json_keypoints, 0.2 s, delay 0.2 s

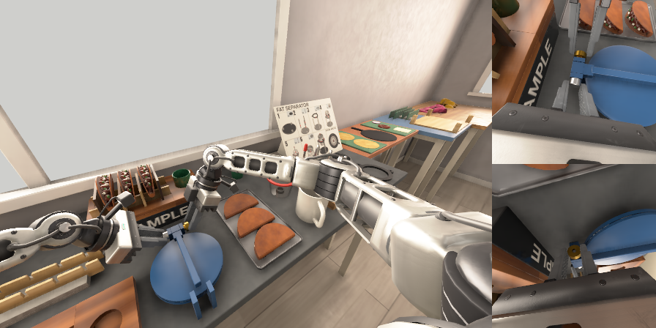R 507 -109 46, 0 48 -88, -100 -3 -1, 24. L 506 -24 38, 12 -70 -70, -99 -3 -14, 20. Base. Head -32 30. Camera 115 -47 448, 73 -46 -50, -54 -84 0
{"right": {"points": [507.6, -166.3, 151.6, 529.1, -108.4, 46.4, 485.3, -109.9, 45.7]}, "left": {"points": [491.4, 59.9, 122.8, 486.0, -24.8, 35.6, 525.8, -23.6, 41.2]}, "base": [0.0, 0.0, 0.000], "head": [-0.566, 0.525]}

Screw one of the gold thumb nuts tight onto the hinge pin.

{"right": {"points": [499.3, -167.9, 148.4, 524.2, -111.0, 44.3, 490.1, -112.0, 41.3]}, "left": {"points": [499.4, 60.8, 123.0, 485.5, -24.3, 36.4, 531.6, -22.8, 39.9]}, "base": [0.0, -0.1, -0.001], "head": [-0.565, 0.525]}
